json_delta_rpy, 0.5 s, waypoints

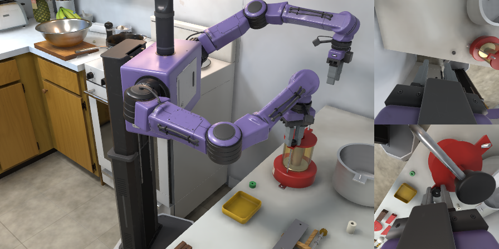R 515 -41 1004, -1 0 -100, 84 53 0, 22. L 617 299 1102, 0 0 -100, -34 -94 0, 40. Base. Camera 528 -1101 1662, -29 81 -51, 94 34 0

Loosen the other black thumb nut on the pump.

{"right": {"position": {"x": 1.3, "y": -0.5, "z": 0.9}, "rotation": {"roll": -0.1, "pitch": -0.2, "yaw": 75.7}, "grip": 0.00}, "left": {"position": {"x": 0.3, "y": -0.3, "z": -0.6}, "rotation": {"roll": 0.0, "pitch": 0.1, "yaw": 0.1}}}
